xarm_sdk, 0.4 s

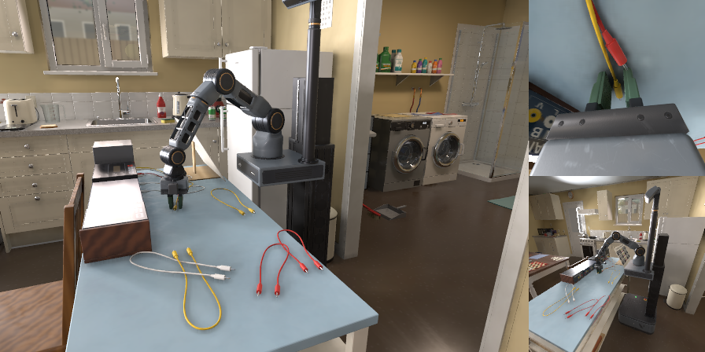R 511 178 12, 0 0 -100, -96 27 0, 22. Base. Camera 658 1391 472, -37 -89 -28, -92 38 1
arm.set_servo_cartesian([511.0, 178.3, 12.0, -179.8, 0.0, -106.0])
arm.set_gripper_position(203)
base.move(0.0, 0.0, 0.0)

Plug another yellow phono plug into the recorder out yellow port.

arm.set_servo_cartesian([511.0, 178.4, 11.0, -179.8, 0.0, -106.0])
arm.set_gripper_position(4)
